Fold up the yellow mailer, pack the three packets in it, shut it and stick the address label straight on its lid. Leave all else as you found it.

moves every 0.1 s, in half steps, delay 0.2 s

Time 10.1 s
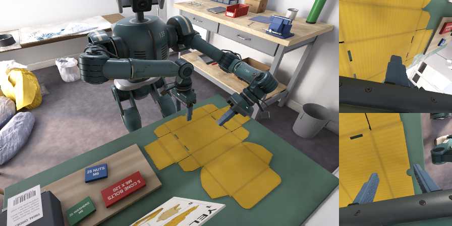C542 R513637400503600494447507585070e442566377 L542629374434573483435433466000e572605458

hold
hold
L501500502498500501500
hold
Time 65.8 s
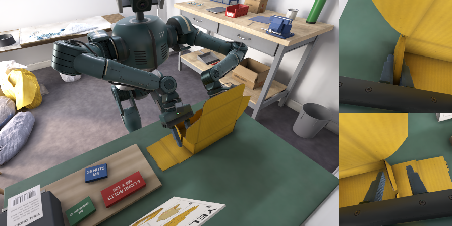C542 R512630357531583453416501446048e425557376 L559641387536575445416500445009e586600477

R419514478543496521500
R419522478543496521500
R427538479534498519500
R439558481527498520500
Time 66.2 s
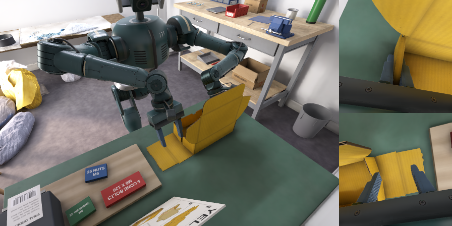C542 R498626354519596480416505445060e415558376 L559641387536575445416500445009e586600477

R458570486518498514500
R477572492510500510500
R490558497
R499538498
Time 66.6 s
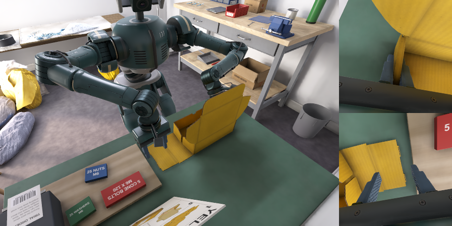C542 R485637350506600501417506445060e412566373 L559641387536575445416500445009e586600477

R500532500
hold
R500532500
hold
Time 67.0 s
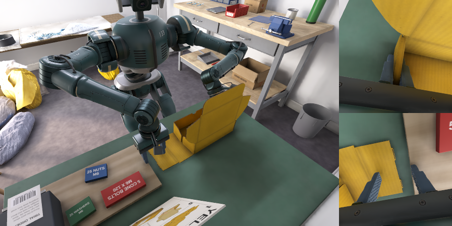C542 R484642349503600501416503446060e414568373 L559641387536575445416500445009e586600477

R503528500e497506500
R512514509
R521504515
R523514515
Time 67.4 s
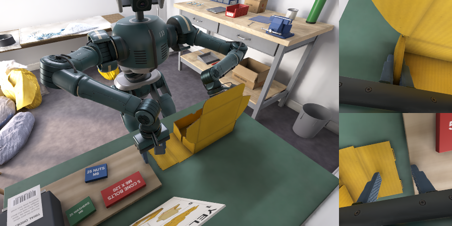C542 R484642349502600501416502446060e415568373 L559641387536576445416500445009e586600477

R518526511
R513530508
hold
hold
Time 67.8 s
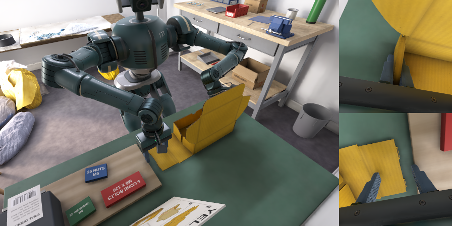C542 R486642351501600501416501446063e416567373 L559641387536576445416500445009e586600477

R507506502
R502484499
R502474499506500488500
R500474500
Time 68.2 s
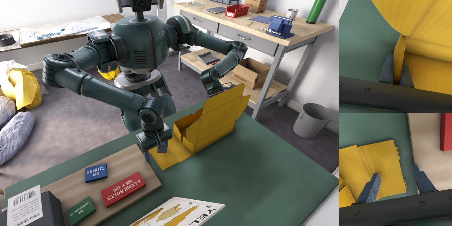C542 R486642351501600501416501445060e416567373 L559641387536576445416500445009e586600477

R506492505504500495500
R513508508
R509522506498500501500
R504528502
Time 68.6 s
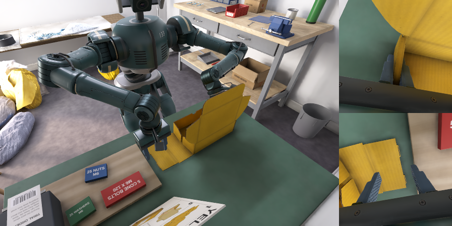C542 R487639351506600504416507446060e414567373 L559641387536576445416500445009e586600477

R503530500498500501500
R502530499
R500520500e507500500
Re506494501
